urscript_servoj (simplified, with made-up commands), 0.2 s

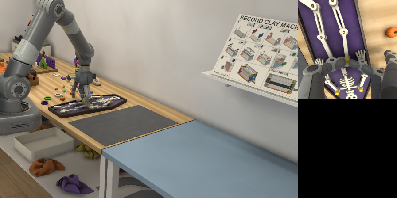R joints -9 24 22 115 -26 51 -61, 483 226 35, 0 0 -100, 6 100 0, 7, tips 0 -17 158, 30 111 167, 0 14 160, -30 111 167. Torso joints 646. Base. Camera -276 -1666 786, 50 80 -34, 86 -51 7
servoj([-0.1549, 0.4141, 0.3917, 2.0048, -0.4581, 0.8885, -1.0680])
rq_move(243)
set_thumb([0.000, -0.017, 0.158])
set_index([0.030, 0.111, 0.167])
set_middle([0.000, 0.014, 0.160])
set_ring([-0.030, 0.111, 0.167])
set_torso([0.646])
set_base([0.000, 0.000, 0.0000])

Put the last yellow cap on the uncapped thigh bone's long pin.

rq_move(255)
set_thumb([0.000, -0.015, 0.158])
set_middle([0.000, 0.012, 0.160])
set_base([0.000, 0.000, -0.0002])
